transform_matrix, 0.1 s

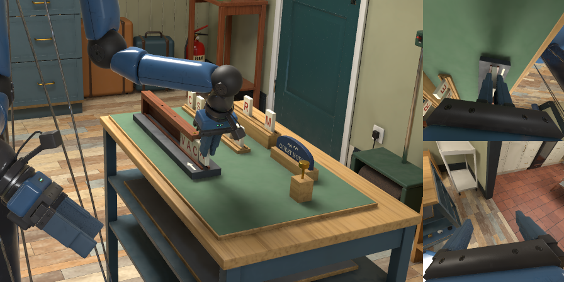R 403 -439 223, 80 12 -58, 34 -90 28, 94. L 388 244 93, -25 28 -93, -74 -67 0, 11. Base. Camera 793 -1176 720, -25 89 -38, 96 29 4
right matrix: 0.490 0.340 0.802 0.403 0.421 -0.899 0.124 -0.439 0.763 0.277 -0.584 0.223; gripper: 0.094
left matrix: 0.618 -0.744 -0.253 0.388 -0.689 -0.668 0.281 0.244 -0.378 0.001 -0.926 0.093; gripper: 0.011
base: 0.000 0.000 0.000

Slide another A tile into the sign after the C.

right matrix: 0.490 0.340 0.803 0.402 0.421 -0.899 0.124 -0.439 0.764 0.277 -0.583 0.223
left matrix: 0.618 -0.745 -0.252 0.388 -0.690 -0.667 0.281 0.244 -0.378 0.000 -0.926 0.084; gripper: 0.000
